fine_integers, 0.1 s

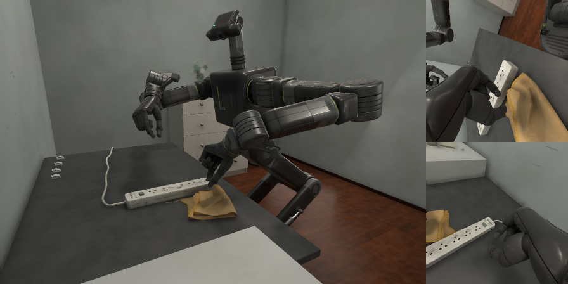R 469 145 923, -14 37 -92, 84 53 8, 5, tips 16 32 123, 16 60 124, 6 44 73, -10 40 65, -21 39 59. L 369 348 817, 42 -19 -89, 29 95 -7, 9, tips 15 -29 124, 16 -62 124, 7 -44 73, -10 -40 65, -21 -39 59. Camera 676 952 1118, -45 -85 -26, -89 46 0
46885,14545,92270,-13401,-24719,-3720,456,1564,3209,12298,1642,5971,12371,611,4359,7317,-1004,3994,6523,-2144,3925,5883,36863,34775,81749,3726,26481,-1893,914,1548,-2888,12371,1573,-6223,12426,675,-4380,7348,-1028,-4004,6530,-2134,-3900,5885

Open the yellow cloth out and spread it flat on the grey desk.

47143,17861,90612,-11910,-26137,-2894,1070,1533,2805,12429,1515,6503,12503,610,4357,7414,-998,3997,6606,-2139,3924,5971,37361,33970,81274,4780,25919,-1663,1483,1546,-2595,12432,1503,-6789,12569,683,-4381,7374,-1053,-4017,6559,-2122,-3896,5977
